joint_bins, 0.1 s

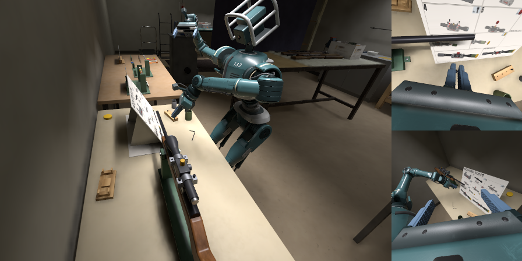R joints 75 84 -24 121 -47 65 -4, 343 -219 472, 46 81 -36, 85 -52 -8, 110. L joints 113 53 -114 120 -106 54 55, 497 169 171, 51 -22 -83, -33 -94 5, 7. Torso joints 332. Base. Camera 699 972 629, -31 -77 -55, -94 33 7

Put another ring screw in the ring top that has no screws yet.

128 128 128 128 128 128 128 255 133 139 128 124 136 132 116 0 128 128 128 128
